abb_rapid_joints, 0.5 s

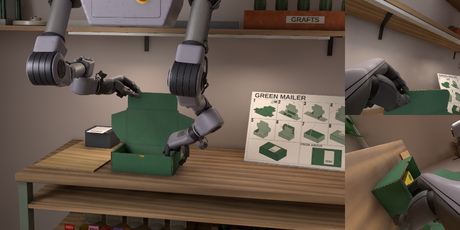R joints -37 -5 110 49 -63 -123, 193 -108 39, 42 13 -90, -4 99 12, 20, tips 15 29 125, 22 64 125, 5 64 125, -11 40 66, -27 37 60. L joints -43 -2 135 73 -45 -28, 277 66 270, 24 -82 -52, -91 1 -43, 2, tips 15 -38 125, 21 -57 126, 5 -53 125, -11 -40 66, -27 -37 60. Torso joints 623. Base. Camera -1371 -388 495, 97 18 -18, 19 -98 2
T_ROB_R: MoveAbsJ [-37.0,-5.0,110.5,48.9,-62.7,-122.6], vmax, fine, tool0;
T_ROB_R: g_MoveTo 20.3;
T_ROB_R: Set_thumb [15.0,29.1,124.6];
T_ROB_R: Set_index [22.0,64.4,125.5];
T_ROB_R: Set_middle [5.0,64.4,125.5];
T_ROB_R: Set_ring [-11.3,40.3,66.1];
T_ROB_R: Set_little [-27.0,37.4,59.5];
T_ROB_L: MoveAbsJ [-42.6,-2.0,135.3,72.9,-44.8,-28.2], vmax, fine, tool0;
T_ROB_L: g_MoveTo 1.9;
T_ROB_L: Set_thumb [15.2,-38.2,124.9];
T_ROB_L: Set_index [21.3,-57.1,125.8];
T_ROB_L: Set_middle [5.0,-53.2,124.6];
T_ROB_L: Set_ring [-11.3,-40.0,66.1];
T_ROB_L: Set_little [-27.0,-37.4,59.9];
Set_torso [623.0];
Set_base [0.0,0.0,0.0];

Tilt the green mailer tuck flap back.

T_ROB_R: MoveAbsJ [-36.2,-4.6,107.9,49.9,-61.5,-123.9], vmax, fine, tool0;
T_ROB_R: g_MoveTo 18.6;
T_ROB_R: Set_thumb [15.0,30.1,124.2];
T_ROB_R: Set_index [21.9,64.4,125.4];
T_ROB_R: Set_middle [5.0,64.0,125.5];
T_ROB_R: Set_ring [-11.4,40.4,66.3];
T_ROB_R: Set_little [-27.0,37.4,59.1];
T_ROB_L: MoveAbsJ [-45.0,3.8,132.0,92.2,-38.8,-48.4], vmax, fine, tool0;
T_ROB_L: g_MoveTo 0.0;
T_ROB_L: Set_thumb [17.3,-58.7,116.6];
T_ROB_L: Set_index [20.3,-44.8,120.5];
T_ROB_L: Set_middle [5.0,-45.6,120.8];
T_ROB_L: Set_ring [-11.3,-40.1,61.3];
T_ROB_L: Set_little [-27.0,-37.4,55.6];
Set_base [0.0,-0.2,0.0];
